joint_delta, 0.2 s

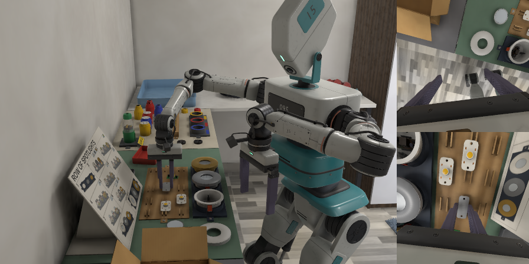R joints 101 42 -117 91 -82 71 -21, 505 -247 25, 0 0 -100, 92 -40 0, 29. L joints 103 52 -88 118 103 -97 66, 388 209 169, 0 0 -100, 0 -100 0, 128. Torso joints 296. Base. Camera 980 1077 778, -39 -85 -36, -90 43 -1

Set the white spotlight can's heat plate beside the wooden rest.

R500500500500500500500513 B500500500
